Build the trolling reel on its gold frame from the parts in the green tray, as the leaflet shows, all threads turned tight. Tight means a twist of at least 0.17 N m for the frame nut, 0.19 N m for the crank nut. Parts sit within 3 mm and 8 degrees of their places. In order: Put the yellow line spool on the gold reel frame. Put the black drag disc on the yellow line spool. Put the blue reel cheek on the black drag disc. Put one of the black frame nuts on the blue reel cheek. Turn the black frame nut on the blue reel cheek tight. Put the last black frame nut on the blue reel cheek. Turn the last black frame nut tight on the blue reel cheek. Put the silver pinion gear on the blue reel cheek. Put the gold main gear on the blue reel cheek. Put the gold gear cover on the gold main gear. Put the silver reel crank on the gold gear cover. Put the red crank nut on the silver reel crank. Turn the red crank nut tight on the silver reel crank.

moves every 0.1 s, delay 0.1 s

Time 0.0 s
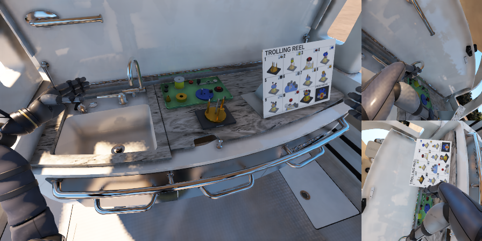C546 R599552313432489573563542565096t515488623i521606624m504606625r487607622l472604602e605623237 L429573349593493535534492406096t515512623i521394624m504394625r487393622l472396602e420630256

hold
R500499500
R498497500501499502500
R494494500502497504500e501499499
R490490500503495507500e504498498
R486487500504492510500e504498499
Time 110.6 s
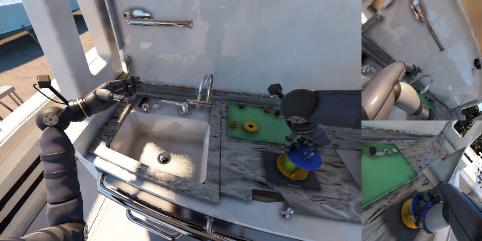C546 R593607320500600499593501538015t513526624i516567625m507545564r490542557l478541552e631534261 L468573348600493501500492400096t515512623i521394624m504394625r487393622l472396602e430631265

R500500500501448500500m499500506r500499504e529527447
R500500500501449501500t501500500m499500502
R500500500500450501500m500500502r500500502l501500502
R500499500501454501500m500500502
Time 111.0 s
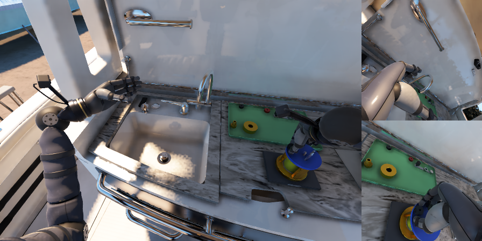C546 R592607320500600499538501592015t514526624i516568625m506544570r490541561l478539556e640545239 L468573348600493501500492400096t515512623i521394624m504394625r487393622l472396602e430631265

R500499501501459501500r500500502l501500502
R500500501500461501500m500500502r500500502l500500502
R500500500500462501500m500500502r500500502
R501500500500463501500r500500502
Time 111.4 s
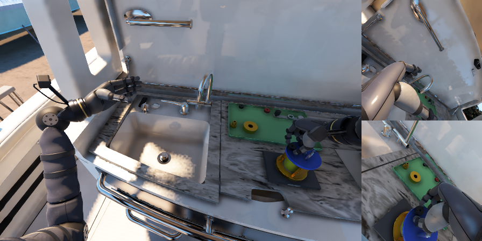C546 R592607320501600499476501597015t515526624i516568625m506544572r490541564l479539559e642549230 L468573349600493501501492400096t515512623i521394624m504394625r487393622l472396602e430631265

R501500501500463501500m500500502
R500499501501462501500
R500500501501462501500e498503518
R499501500500465500500
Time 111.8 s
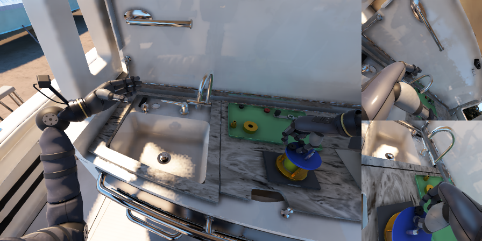C546 R593607321500600500427500568015t515526624i516568625m507544574r490541565l478539559e642550235 L468573348600493501501492400096t515512623i521394624m504394625r487393622l472396602e430631265

R499503499500471500500e497505520
R500502500500480500500t501504500i500495500
R500501500500491500500
R500501500t500504500i500495500
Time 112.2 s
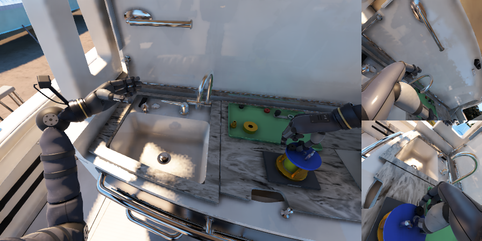C546 R592608321500600500407500537012t515528624i516565626m507544575r490541565l478539559e641551241 L468573348600493501501492400096t515512623i521394624m504394625r487393622l472396602e430631265

Rt500504500i500495500
Rt500501500i500498500
Rt501513496i502487495m500500498r500500499l501500499
Rt503526491i505475489m500500497r500500497l501500497
Rt504534485i506468483m500500497
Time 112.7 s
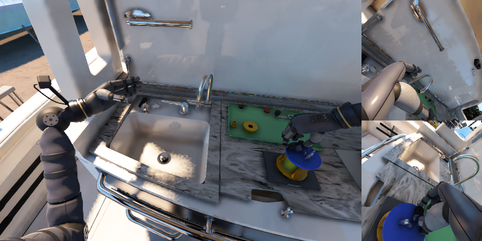C546 R592608321500600500407500536008t515530624i516561625m507544574r490541565l479539559e641551241 L468573348600493501501492400096t515512623i521394624m504394625r487393622l472396602e430631265

R500501499500504500500i506469484m500500497r500500497l501500497
R500501499500510500500i507468484m500500497r500500497l501501498
R500501499500517500500i506468484m500500497l501501498
R500501499500523500500m500500497r500500497l500500498
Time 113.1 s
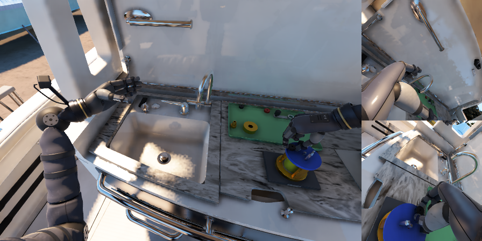C546 R592608320500600500410500543006t514531624i516561625m507544570r490541561l479539555e641551239 L468573348600493501501492400096t515512623i521394624m504394625r487393622l472396602e430631265

R500501500500526500500
R501500500500527501500t509533485m500500497r500501497l500500498
R501500501501526500500
R501500501501522500500t513532485m500500497
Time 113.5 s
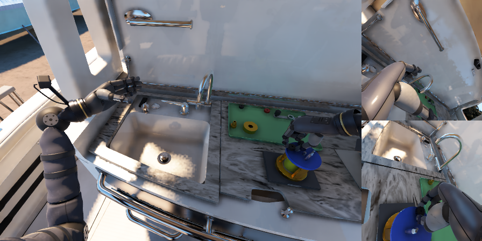C546 R592608320500600499435500576005t508532623i517560625m507544566r490541558l479540553e642552231 L468573348600493501500492400096t515512623i521394624m504394625r487393622l472396602e430631265

R501500500500517500500m500500497r499501499l500501499
R501500500500511500500
R501500501500508500500t515533485m500501498r500501499l500501499
R501500500500507500500
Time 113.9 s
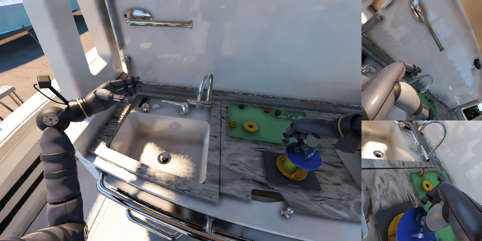C546 R592608320500600500453500588005t508532623i517560625m507544563r490542557l479541552e642553230 L468573348600493501501492400096t515512623i521394624m504394625r487393622l472396602e430631265

R501500500500507499500
R501500500500507499500
R501500500500507500500t516533485i505470485r499501499l500501500
R501500500500507500500
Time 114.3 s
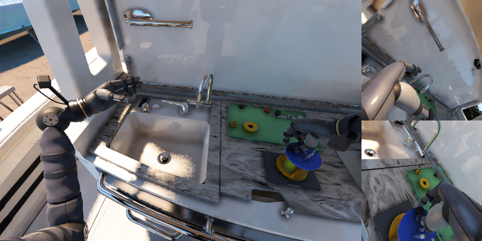C546 R592608320500600500463500593006t509531623i517560625m507545562r490542556l478541551e643553229 L468573348600493501501492400096t515512623i521394624m504394625r487393622l472396602e430631265

R501500500500506500500
R501500500500507500500
R501500499500507500500
R501500499500507500500t515534484
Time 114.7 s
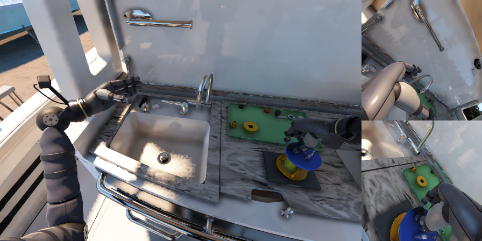C546 R592608321500600500472500596007t511531624i516560625m507545562r489543556l478542551e642553229 L468573348600493501501492400096t515512623i521394624m504394625r487393622l472396602e430631265

R501500499500507500500
R501500499500507500500
R501500499500505500500t509518494i502484494
R500501499499501499500t499500500i500499500
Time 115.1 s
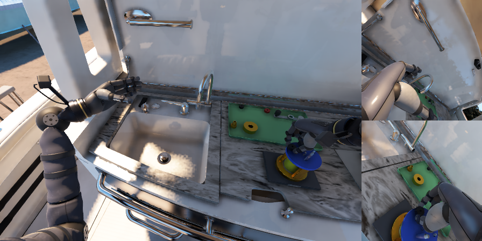C546 R592608321499600500481499598007t512531624i516560625m507545562r489543556l478542551e642553230 L468573348600493501501492400096t515512623i521394624m504394625r487393622l472396602e430631265

R501501499499499499500t499498500i500501500
R501500500500498500500t500497500i500502500
Rt501496500i500502500
R501501499500499500500t502495500i500504499m500499503r500499502l500499501
